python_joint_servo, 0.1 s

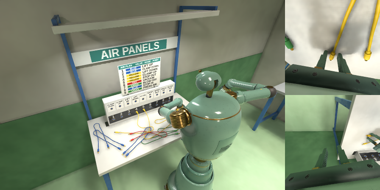R joints 83 116 -86 124 112 -65 10, 326 -496 208, 41 12 -91, -26 97 1, 31. L joints 67 -6 -90 63 95 -68 -15, 432 -164 15, -8 -43 -90, 99 -16 -1, 31. Torso joints 339. Base. Camera -469 731 1079, 76 -34 -55, -43 -90 -4
right.servo_j([1.450, 2.021, -1.496, 2.171, 1.952, -1.126, 0.171])
right.gripper.move(0.031)
left.servo_j([1.176, -0.100, -1.565, 1.093, 1.663, -1.186, -0.264])
left.gripper.move(0.031)
torso.move(0.339)
base.move(0.000, 0.000, 0.000)

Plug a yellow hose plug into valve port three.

right.servo_j([1.450, 2.020, -1.496, 2.169, 1.953, -1.127, 0.171])
left.servo_j([1.174, -0.103, -1.565, 1.086, 1.663, -1.184, -0.269])
left.gripper.move(0.000)
